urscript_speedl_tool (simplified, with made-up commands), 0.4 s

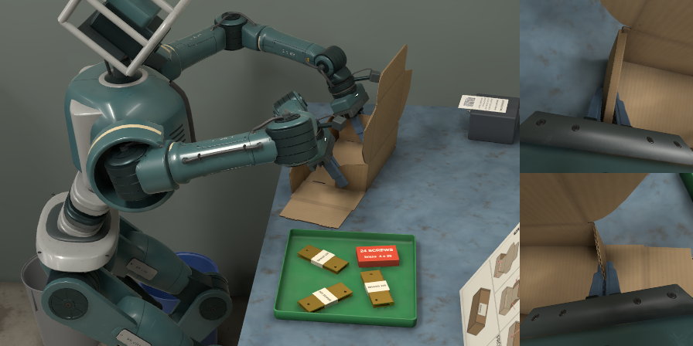R 146 1009 1677, 54 84 -10, -20 1 -98, 2. L 224 1018 1900, 41 89 -21, -45 -1 -90, 15. Base. Camera 1040, -2 51 86, 100 4 0

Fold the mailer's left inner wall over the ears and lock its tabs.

right: speedl(in_tool([0.000, 0.000, 0.000, 0.00, 0.00, 0.00]), a=5)
right: rq_move(255)
left: speedl(in_tool([0.015, 0.001, -0.035, -0.01, 0.00, 0.01]), a=5)
left: rq_move(238)
set_base([0.000, 0.000, 0.000])
